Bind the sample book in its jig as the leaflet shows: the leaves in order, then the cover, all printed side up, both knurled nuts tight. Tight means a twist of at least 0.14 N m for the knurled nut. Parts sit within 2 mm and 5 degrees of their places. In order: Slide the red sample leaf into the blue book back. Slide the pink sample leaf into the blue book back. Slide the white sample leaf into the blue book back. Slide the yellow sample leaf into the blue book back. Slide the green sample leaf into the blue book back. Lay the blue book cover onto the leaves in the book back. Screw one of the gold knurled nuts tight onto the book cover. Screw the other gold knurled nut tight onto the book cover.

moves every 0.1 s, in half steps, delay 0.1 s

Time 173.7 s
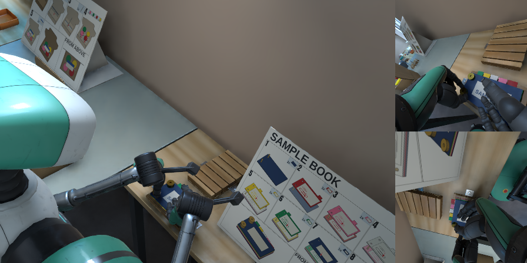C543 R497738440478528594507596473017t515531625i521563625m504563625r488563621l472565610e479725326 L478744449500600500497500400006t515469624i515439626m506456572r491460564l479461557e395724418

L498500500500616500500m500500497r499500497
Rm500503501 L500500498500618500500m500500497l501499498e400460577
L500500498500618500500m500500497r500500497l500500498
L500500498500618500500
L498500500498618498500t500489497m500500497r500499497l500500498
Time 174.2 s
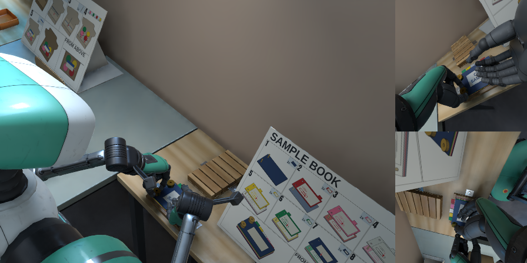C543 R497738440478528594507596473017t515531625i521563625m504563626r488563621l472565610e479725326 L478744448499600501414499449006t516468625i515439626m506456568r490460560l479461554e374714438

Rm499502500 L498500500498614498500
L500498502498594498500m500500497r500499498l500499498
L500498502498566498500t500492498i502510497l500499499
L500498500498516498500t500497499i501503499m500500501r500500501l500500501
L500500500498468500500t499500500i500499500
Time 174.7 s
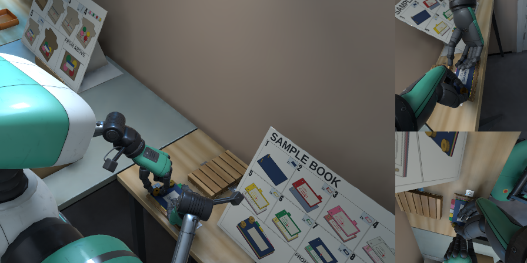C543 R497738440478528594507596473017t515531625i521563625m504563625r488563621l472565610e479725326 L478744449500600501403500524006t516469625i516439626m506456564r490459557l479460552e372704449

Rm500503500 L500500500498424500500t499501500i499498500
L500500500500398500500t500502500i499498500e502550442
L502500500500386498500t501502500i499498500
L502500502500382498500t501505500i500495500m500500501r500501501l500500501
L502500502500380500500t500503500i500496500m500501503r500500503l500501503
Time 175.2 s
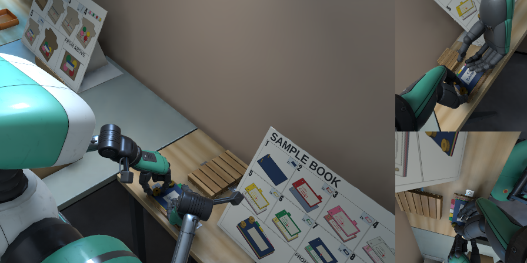C543 R497738440478528594507596473016t515531625i521563625m504562625r488563621l472565610e479725326 L478744449501600499413500451011t515471625i515435626m506456566r490459559l479460553e375715435

L500500502502380502500t500495500i501506500m500501508r500500507l500501506
L502498500502382502500
L502498500502386502500t500493499i501509499
Rm500504501 L502500498500404502500t500499499i500508499e593510453
L502500498500432502500t501494498i500507498
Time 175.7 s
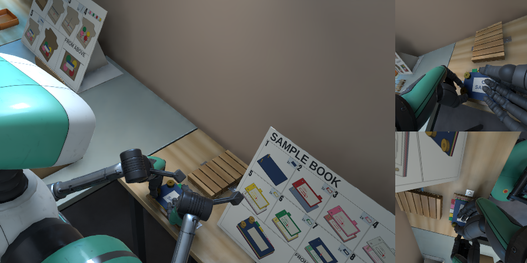C543 R497738440478528594507596473016t515531625i521563625m504562625r488563621l472565610e479725326 L478744449501600500495500400007t514470625i516439626m506457574r490459566l478461559e398724417

L500500500500484502500t502490498i501511497m500500498r500500498l501499498
L500500500500532502500t503485496i503514495m500500497r500500497
L500500500502576502500m500500497l501499497
L500500498502602500500i502513495m500500497r500500497
L500500498500616500500t501487496m500500497r500500497l500500498e396470571
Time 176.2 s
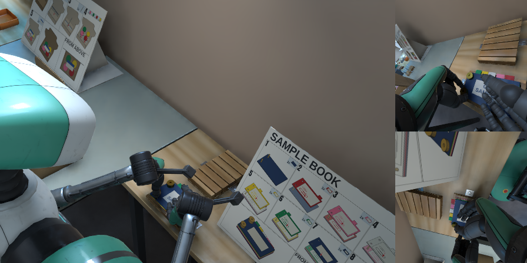C543 R497738440478528594507596473017t515531625i521563625m504563625r488563621l472565610e479725326 L478744449500600501479501402006t515469624i516440626m506457571r490459563l479460557e390723422

L500500498500618500500m500500497l500500498
L500498498500618500500t500488497m500500497r500500497l500500498
L500498498498618500500
L500500500498618500500m500500497r499499497l500499498
Rm500504501 L500498500498614498500
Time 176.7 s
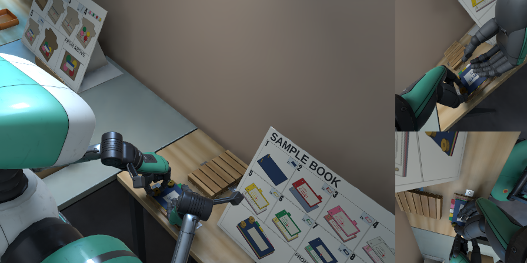C543 R497738440478528594507596473017t515531625i521563625m504563625r488563621l472565610e479725326 L478744448499600501409500458006t515468624i515439626m506456567r491459559l479460554e373713438

L500498502498594498500m500500497r500499498l500499498
L500498502498568498500
L500498500498538498500
Lm500499498r499499499l500499499
hold
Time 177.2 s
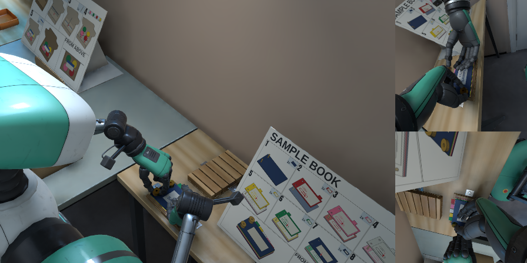C543 R497738440478528594507596473017t515531625i521563625m504563625r488563621l472565610e479725326 L478744448501600501404501529006t515469625i515439626m507456564r490458557l478459552e373703451

Rm500503501
L500498500498496500500t500491498i502511497
L500498500500478500500t500497499i501504499
L500500500500452502500t500501500i500499500m500500501
Rm500502500 L500500500500422502500t500501500
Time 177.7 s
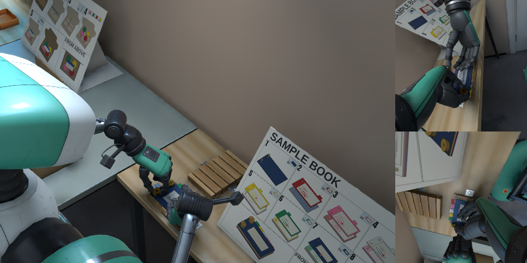C543 R497738440478528594507596473017t515531625i521563625m504563626r488563621l472565610e479725326 L478744449501600500402501519007t515469625i516439626m507455562r489458556l478458551e371704449

L500500500500398500500t501502500i499498500e500550444
L500500500500386498500t501502500i499498500
L502500502500382500500t501505500i500495499m500501501r500501502l500501501
Rm500503500 L502498504502380500500t500503500m500500502l500502503
L502498502502380502500t500495500i501506500m500501511r501502510l501503509
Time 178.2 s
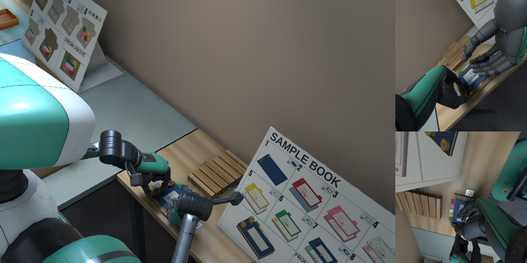C543 R497738440478528594507596473017t515531625i521563625m504563626r488563621l472565610e479725326 L478744449501600499425500434014t515473625i515434626m507456564r490458557l478458552e379718432

L500500500502382502500i500505500
L500500498500386502500t500493500i500506500l501501505
L500500500500404502500t500499499i500507499e593510451
L502500500502434502500t501496499i500504499
L502500500502484502500t502492498i501508498m500500499r499500499l500500499
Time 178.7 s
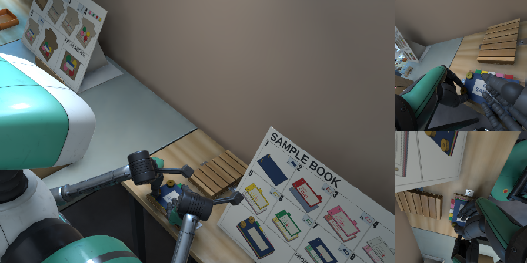C543 R497738440478528594507596473017t515531625i521563625m504562625r488563621l472565610e479725326 L478744449501600500508500400008t514471625i515439626m507456574r491460566l479461560e401724417

L502500498500532502500t503486496i502510496m500500497r500500497l501500497
L500500500500576502500t503486496i502512496
Rm499504501 L500500500500604502500m500500497r500500497e404484559
L500500500502616500500i502513496m500500497r500500497l501500497
L500500498500618500500t500488497m500500497
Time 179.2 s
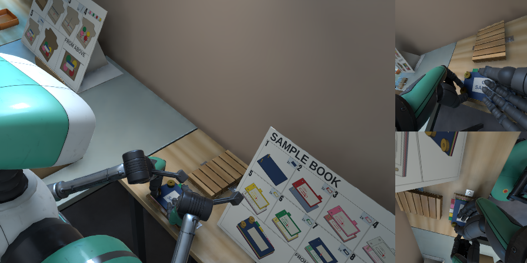C543 R497738440478528594507596473017t515531625i521563625m504563625r488563621l472565610e479725326 L478744449499600500460500408006t516468624i515439626m507456571r490460563l479461557e384721427

L500498498500618500500m500500497r500500497e414442581
L500500498498618498500m500500497r500500497l500500498
L498500498498618498500
L498498498498614498500m500500497r500499497l500499498
L500498500498594498500
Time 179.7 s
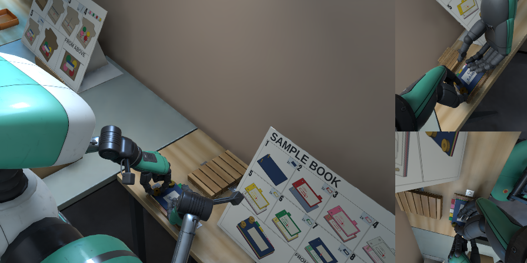C543 R497738440478528594507596473017t515531625i521563625m504563625r488563621l472565610e479725326 L478744448500600501401500488006t515468624i515439626m507456567r491460559l479461553e371705447

L500498502498566498500t501491498i502510497r500499499
Rm500503501 L500498500498516498500t500497499i500503499m500500501r500500501l500500501
L500500500498466500500t500500499i500499500r500501501l500501501
L500500498498424500500t500501500i500498500r500501501
L500500500500398500500t501502500i500498500m500500501e502552444
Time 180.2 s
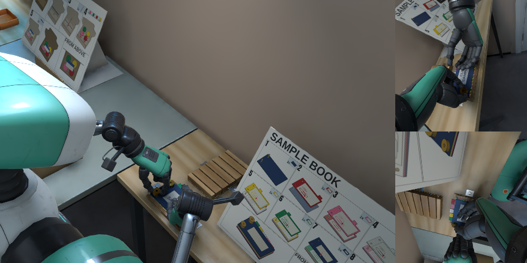C543 R497738440478528594507596473017t515531625i521563625m504563626r488563621l472565610e479725326 L478744449501600500400501508008t514469624i515437626m507456566r491460558l479461553e370704448

Rm500503500 L502500502500384500500t501502500i500498500
L502500504500378500500t500504500i499496500m500500502r500500501l500500501
L502498502502378500500r499500503l500500502
Rm500503500 L502498502502380500500t500496500i500505500m499500507r499499507l500500506
L502498502502380500500t500494500
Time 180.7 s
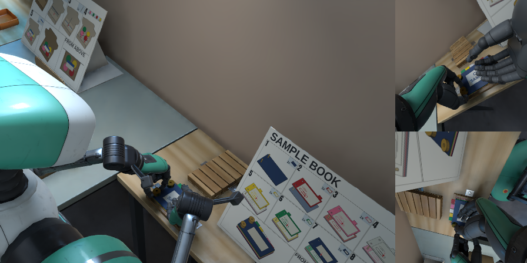C543 R497738440478528594507596473017t515531625i521563625m504563625r488563621l472565610e479725326 L478744449500600500439500420014t515473625i515432626m507456568r490461561l479461555e383720429

L500498502502384500500t500494500i501508500l500500504
L502498500502402502500t500499500i501508500e595512451
L502500500502428502500t502496499i501505499
L500500500502460502500t502491497i501509496m500500498r500500499l500500499
Rm500504501 Lt503486496i502513495m500500497r500500497l501500497
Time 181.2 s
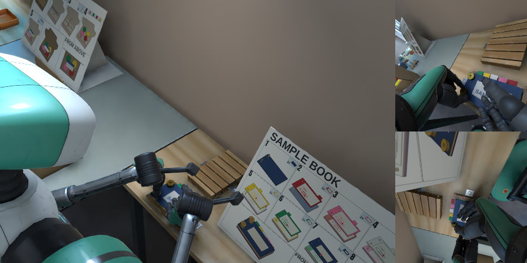C543 R497738440478528594507596473016t515531625i521563625m504562625r488563621l472565610e479725326 L478744449500600501516501401008t514470625i516439627m506456574r490459566l478461560e402724417

L500500500500496500500i502513495
Lm500500497r500500497l501499497
Rm500504501 L500498500500502500500m500500497r500500497l501499497
L500498500500522500500m500500497
L500500498500548500500m500500497r500500497l500500498
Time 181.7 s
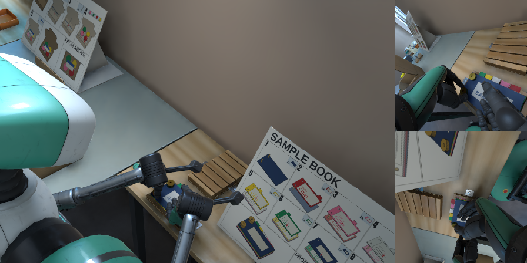C543 R497738440478528594507596473017t515531625i521563625m504563625r488563621l472565610e479725326 L478744449500600501513501401006t514469624i516439626m506456569r490460561l479460555e401724418

L500500500500580500500
L500498500500604500500m500500497r500499497l500500498e404480561
L500498500502614500500
L500498498502616500500m500500497r500499498l500499498
L500498498500616500500
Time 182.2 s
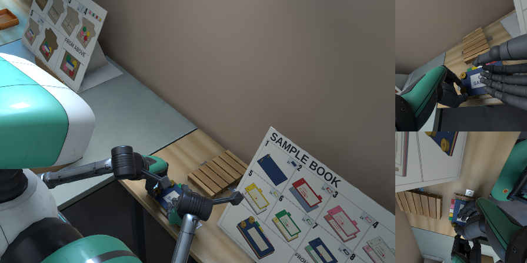C543 R497738440478528594507596473017t515531625i521563625m504563625r488563621l472565610e479725326 L478744449500600502434501425006t516468624i515439626m506455565r490459557l479460552e379718432

Rm500503501 L500498498498618498500t500489497m500499497r500499499l500499499
L500500498498618498500
L500498500498612498500
L500498500498592498500r499499499l500499500
L500498502496566498500t501492498i502510497
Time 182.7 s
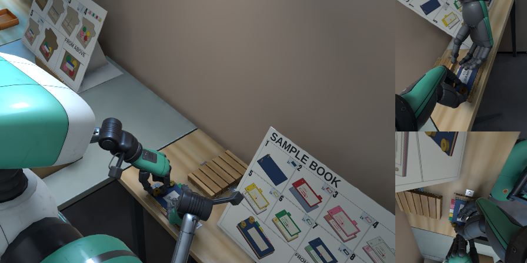C543 R497738440478528594507596473017t515531625i521563625m504563626r488563621l472565610e479725326 L478744449501600501401501512007t515468624i515439626m506454562r490458556l478459551e371702450

L500498500498516498500t500497499i501503499r500500499
L500498500498466500500t500501500i500499500r501501500l500501500
L500500498498424500500i499499500
L500500500500398500500t500502500i499498500
Rm500502500 L502498500500384500500t501502500
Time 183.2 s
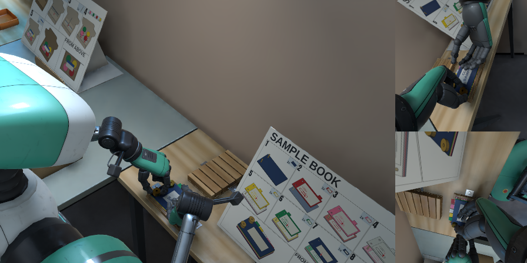C543 R497738440478528594507596473017t515531625i521563625m504563626r488563621l472565610e479725326 L478744448501600500402501481010t515470624i515436626m506454562r491458556l478459551e370706446

L502498504500380500500t500504500i500495499m500500502r500500502l501500501
L502498504502378500500i500496499m500502504r500502503l501502503
Rm499503500 L500500502502378500500t500496500i501506500m500502512r499501510l501502508
L500500502502380500500t500494500i500505500
L502498500502384500500i500505500
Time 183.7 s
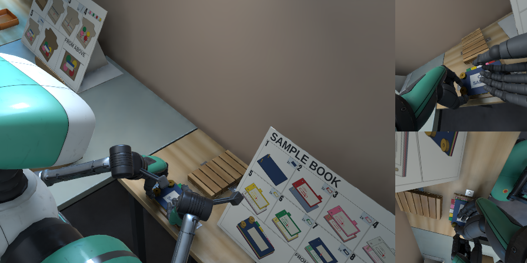C543 R497738440478528594507596473016t515531625i521563625m504562625r488563621l472565610e479725326 L478744448501600500466501406008t515470625i515437626m506457572r490460565l479461558e387722426

L502498500502402502500i500502500
L502498500502430502500t502496499i501506499r500500499
Rm500504501 L500500500502482502500t503492498i502511497m500500497r500500497l500499498e520500497
L498500500502532502500t503488496i502514495l501500497
L498500502500576500500i502513496m500500497r500500497l501499497
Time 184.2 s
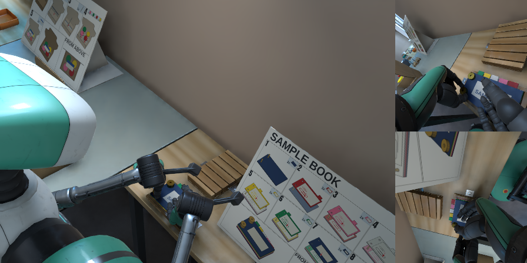C543 R497738440478528594507596473017t515531625i521563625m504562625r488563621l472565610e479725326 L478744448500600502503502400006t515468624i516438626m506456572r490459564l479461557e398724420

L500498500500602500500t501488496m500500497r500500497l501499498
L500498500502614500500m500500497l500500498e394464571
L500498500502616500500i502513496m500500497r500500497l500500498
L500498500500618500500
L500498498498618498500t500489497m500500497r500499497l500499498
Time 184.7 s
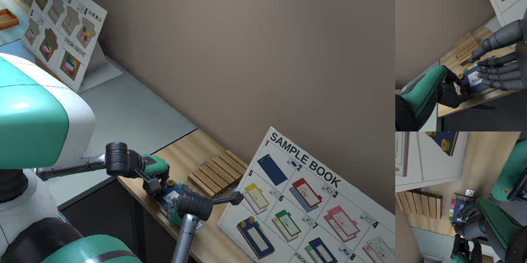C543 R497738440478528594507596473017t515531625i521563625m504563625r488563621l472565610e479725326 L478744448500600502420501440005t516468624i516438626m507456568r490460560l479460554e375714437

L500498500498618498500
L500498500498612498500
L500498502498594498500m500500497r500499498l500499498
L500496500496566498500t500492498i501510497m500500498
L500498500496516498500t500497499i500503499m500499500r500500499l501500500
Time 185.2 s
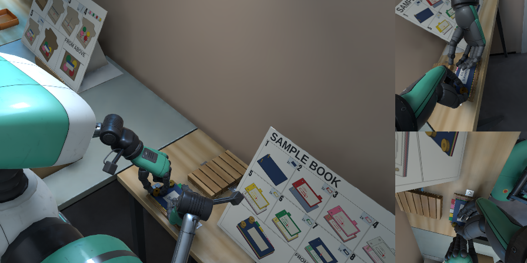C543 R497738440478528594507596473017t515531625i521563625m504563625r488563621l472565610e479725326 L478744449502600500403502523006t515468624i516438626m507456564r490458557l478459551e371700452

L500498500498466500500t500500499i500499500m500500502r500501501l500501501
L500500498500424500500t500501500i500498500
Rm500504501 L500500498500398500500t500501500i500498500r500500501l500500501
L502500500500384498500t501502500i500498500
L502498504500380500500t501503500i500497500
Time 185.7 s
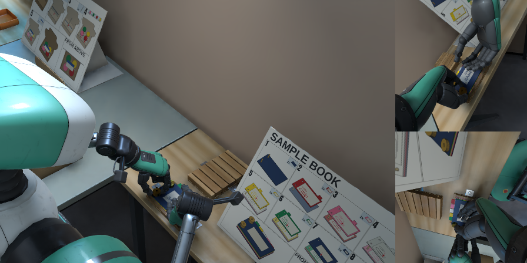C543 R497738440478528594507596473017t515531625i521563625m504563625r488563621l472565610e479725326 L478744448502600500408502461010t515470624i515435626m507456566r490459558l478459553e370708444

L502498504502378500500t500503500
Rm500503501 L502498502502378500500t500498500i500505499m500500508r500501508l501502507
L502500500502380500500t500496500
L502498500502384502500i500506500
L500498500500404502500t500496500i500502500
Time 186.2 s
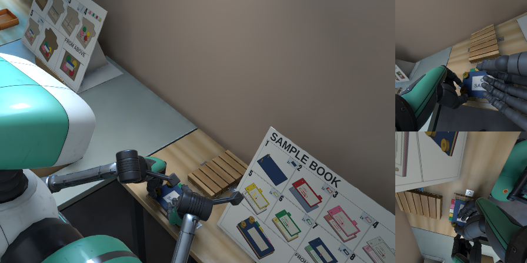C543 R497738440478528594507596473017t515531625i521563625m504564626r488563621l472565610e479725326 L478744448501600501486502401008t515470624i515437626m507456574r490460566l479461559e393723423

L500498500500428502500t500498499i500503499
Rm500502500 L500500500502460502500t501494498i501508497m500500498r500500498l500499498
L500500500502484502500t502490497i502511496m500500497r500500497l500500497
Ll501500497
Lt502490498m500500497r500500497l501500497
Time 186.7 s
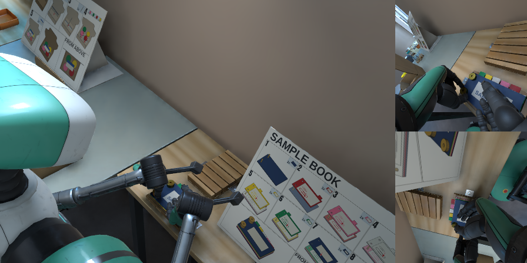C543 R497738440478528594507596473017t515531625i521563625m504563626r488563621l472565610e479725326 L478744448500600502519502402007t515469624i516439625m507456571r490460564l479461557e402724418

L500498500500504500500i501510497m500500497r500500497
Rm500503500 L500498500500522500500m500500497l500500498
L500500500500548500500t501490497m500500497r500500497l500500498
L500500500500578500500
L500498500500602500500m500500497r500499497l500499498e402478563
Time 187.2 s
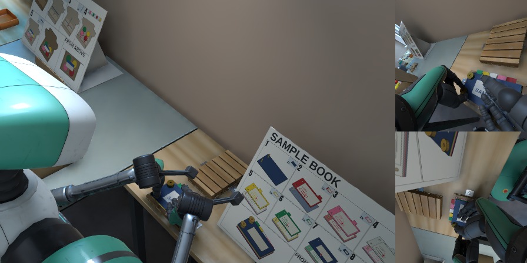C543 R497738440478528594507596473017t515531625i521563625m504562625r488563621l472565610e479725326 L478744448500600502488502401006t516468624i515438625m507456567r490460559l479461554e394723422

L500498500502614500500
L500498500500618500500i502511497m500500497l500499498
L500500498500618498500r499499498
L500498498498618498500
L500500498498618498500m500499499l500499499
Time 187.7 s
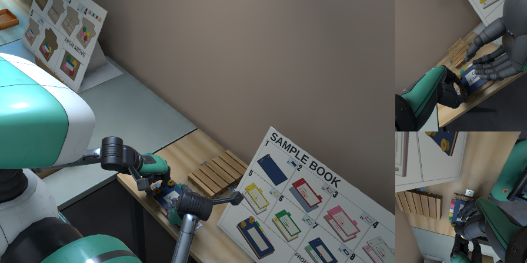C543 R497738440478528594507596473017t515531625i521563625m504563625r488563621l472565610e479725326 L478744448501600502409502458006t516468624i515438625m507456564r490459557l479459551e372710441

L500498500498614498500t500492498r500498499
L500498502498594498500
L500498502498566498500t500494498i501509497r500499500
Rm500504501 L500498502498516498500t500497499i500503499r500501500
L500498500498466500500t500500499i500499500
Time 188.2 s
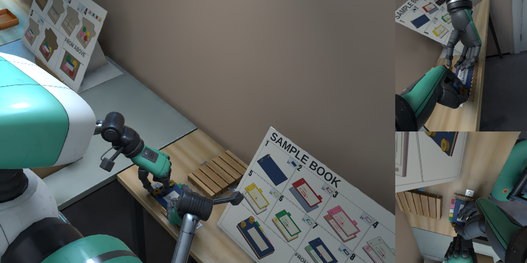C543 R497738440478528594507596473017t515531625i521563625m504563625r488563621l472565610e479725326 L478744448503600500403503523007t515469624i515438625m507455563r490457556l478458551e370699452

L500500498498424500500t500501500i500498500
L502500500498398500500t500502500i500498500
L502500502500384498500t501502500i500498500
L502498502502380498500i500498500
Rm499503501 L500498502502380500500i500498500m500501502r500501502l500501501
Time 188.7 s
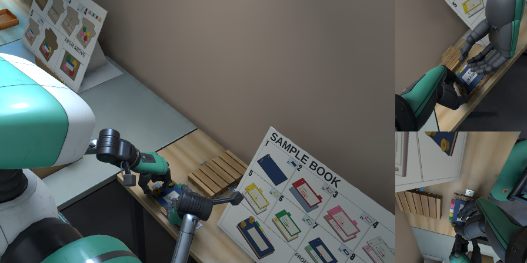C543 R497738440478528594507596473017t515531625i521563625m504563625r488563621l472565610e479725326 L478744448503600501418503443012t515471624i515434625m507455563r490458556l478459551e373712440

L502498502500380500500t500499501i500503500m499502511r500502510l501502509
L502500500500380502500t499497501i500505500l501502509
L502500498502384502500i500505500
L502500498502404502500t499500500i501506500
L502498498502434502500t501498499i500502499
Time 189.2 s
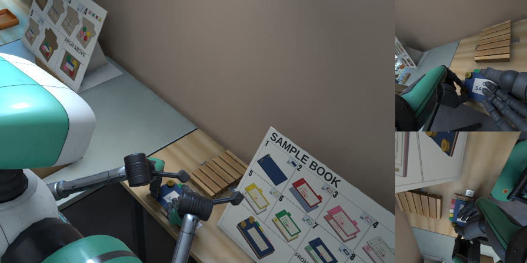C543 R497738440478528594507596473017t515531625i521563625m504563626r488563621l472565610e479725326 L478744448501600502495502400008t514470625i515437626m506457574r490460566l479461560e393723423

Rm500503500 L500498500500484502500t502493498i501507498m500500499r500499499l500500499
L500500500500532502500t502488497i501510496m500500497r500500497l500500497
L498500500502576502500t502488497i502512496
L498500500502602500500t501489497i501510497m500500497r500500497l501500497e400478563
L498500500500614500500t500488497i502511497m500500497r500500497l501499498
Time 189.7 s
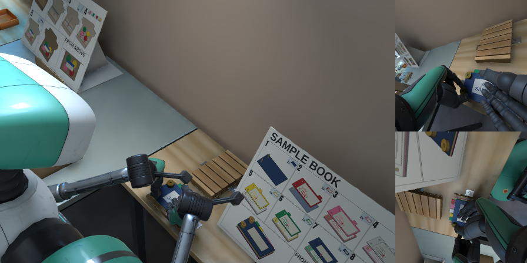C543 R497738440478528594507596473017t515531625i521563625m504563625r488563621l472565610e479725326 L478744448500600503470503405006t517469624i516439625m506457571r490460563l479461557e388722426

L498498500500618500500t499489497m500500497l501499498
Rm500503501 L500498500500620500500m500500497r500500497l500500498
L500500500500620498500i501512496m500500497l500500498
L500500500498618498500
L498500500498614498500m500500497r500499498l500499498
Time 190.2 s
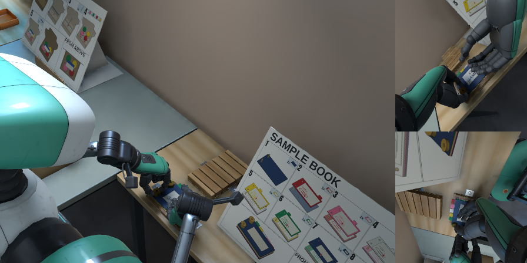C543 R497738440478528594507596473017t515531625i521563625m504563626r488563621l472565610e479725326 L478744448502600502403502477006t516468624i515438625m506456566r490460559l479460554e369706446

L500498502498594498500
L500498502498566498500t500492498i502509497
Rm500503500 L500498502498516498500t500497499i501503499m500500501r500500501l500500501
L500498500498468498500t500501500i500499500m500500502r500501501
L500500498498424500500t500501500l500501501
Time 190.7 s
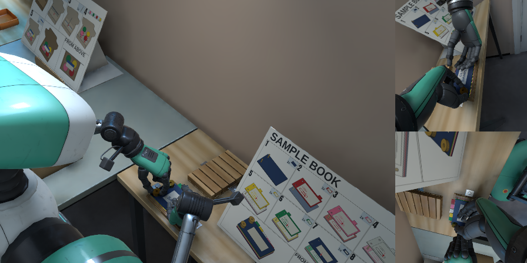C543 R497738440478528594507596473017t515531625i521563625m504562625r488563621l472565610e479725326 L478744449503600500401503514008t516469624i516437626m506457565r490460559l478459553e369699452

L502500498500398500500t500502500i499499500
L502500500500384500500t500503500i499498500
L502498502502382498500t500503500i500497500
L502498502502382500500
L502498502502380500500t499497500i500505500m500500508r500500507l501501506
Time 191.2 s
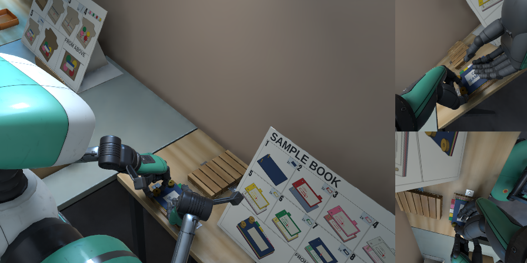C543 R497738440478528594507596473017t515531625i521563625m504563625r488563621l472565610e479725326 L478744449503600502432503427013t516472624i515433626m506456566r490460559l478460553e377715436

L502500500500380502500t499495500i500506500
L502500498500386502500i500507499
L502500498502406502500t500501500i501507500
L502498498502430502500t502497499i501505499
L500500498500460502500t502492498i501509497m500500498r500499498l500499499
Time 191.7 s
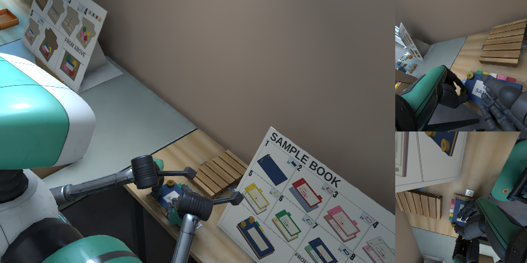C543 R497738440478528594507596473017t515531625i521563625m504563625r488563621l472565610e479725326 L478744449500600504512503401008t514471624i515439627m506457574r490460566l479461559e400724419

L500500498t502487496i502513495m500500497r500500497l500500497
Lt502488497m500500497
L500500500500500502500m500500497r500500497l501500497
L500500500500504502500m500500497r500500497
Rm500504501 L500500500500522500500m500500497l501499498
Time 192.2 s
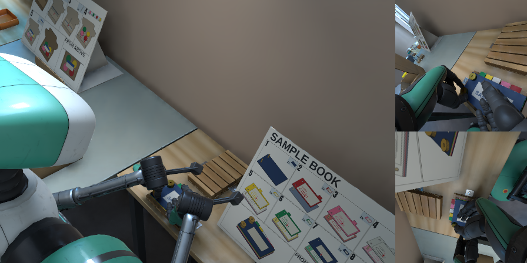C543 R497738440478528594507596473017t515531625i521563625m504563625r488563621l472565610e479725326 L478744448499600503518503402006t515469624i515439626m507456570r491460561l479461555e402723418

L500500500500548500500m500500497r500500497l500500498
L500500500500578500500e421492546
L500500500502602500500t500490497m500500497r499499497l500500498
L500500498502614500500
L500500498500618500500m500500497l500499498
